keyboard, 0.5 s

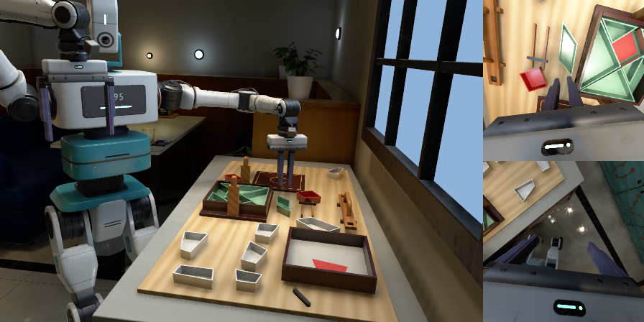R -373 196 886, 0 100 0, -78 0 -62, 128. L 167 432 1264, 1 100 -1, -98 1 -18, 19. Base. Camera 519, 1 27 96, 100 -4 0

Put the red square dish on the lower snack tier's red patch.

L> d81 f18 w12 q8 j1
